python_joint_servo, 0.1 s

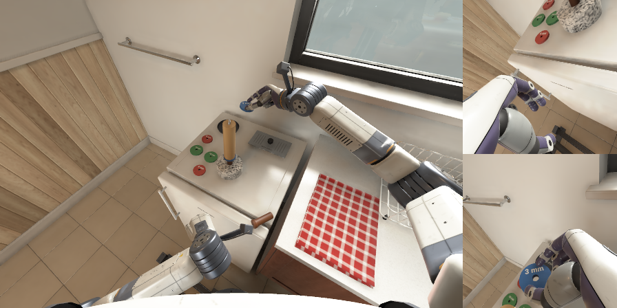R joints 59 36 -56 91 52 -44 81, 693 -68 336, 17 79 -59, 97 -23 -1, 21, tips 15 21 124, 15 68 125, 6 46 63, -10 43 56, -22 42 51. L joints 2 20 -60 127 -27 -107 79, 323 76 82, 0 0 -100, -90 -43 0, 44, tips 15 -17 124, 24 -76 125, 6 -76 125, -10 -40 66, -21 -39 60. Torso joints 857. Base. Head 0 49. Camera 128 0 715, 65 0 -76, 0 -100 0
right.servo_j([1.029, 0.632, -0.971, 1.596, 0.905, -0.766, 1.422])
right.gripper.move(0.021)
right.move_thumb(0.015, 0.021, 0.124)
right.move_index(0.015, 0.068, 0.125)
right.move_middle(0.006, 0.046, 0.063)
right.move_ring(-0.010, 0.043, 0.056)
right.move_little(-0.022, 0.042, 0.051)
left.servo_j([0.042, 0.342, -1.056, 2.220, -0.469, -1.874, 1.371])
left.gripper.move(0.044)
left.move_thumb(0.015, -0.017, 0.124)
left.move_index(0.024, -0.076, 0.125)
left.move_middle(0.006, -0.076, 0.125)
left.move_ring(-0.010, -0.040, 0.066)
left.move_little(-0.021, -0.039, 0.060)
torso.move(0.857)
base.move(0.000, 0.000, 0.000)
head.move(-0.004, 0.862)

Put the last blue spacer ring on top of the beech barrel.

right.servo_j([1.110, 0.611, -0.982, 1.543, 1.263, -0.759, 1.087])
right.gripper.move(0.005)
right.move_thumb(0.016, 0.034, 0.122)
right.move_index(0.017, 0.055, 0.122)
right.move_middle(0.006, 0.045, 0.063)
right.move_ring(-0.010, 0.042, 0.056)
right.move_little(-0.021, 0.041, 0.051)
left.servo_j([0.041, 0.343, -1.054, 2.221, -0.467, -1.873, 1.371])
left.move_thumb(0.015, -0.018, 0.124)
left.move_index(0.024, -0.077, 0.125)
